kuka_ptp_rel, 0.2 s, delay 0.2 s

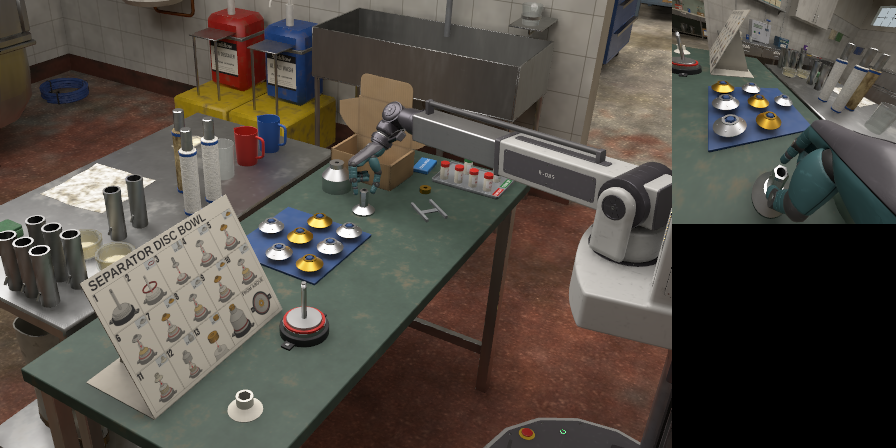R joints 28 85 278 43 -86 -59, 756 -222 70, -21 31 -93, 82 57 1, 16, tips 15 23 122, 15 72 123, 7 36 87, -9 31 78, -19 32 70. Torso joints 678. Base. Camera 96 1568 1077, 33 -80 -51, -92 -39 1

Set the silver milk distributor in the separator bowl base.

GRIP(13.6)
SET_thumb({thumb_x 0.1, thumb_y 2.3, thumb_z 0.1})
SET_index({index_x 0.2, index_y -3.4, index_z -0.1})
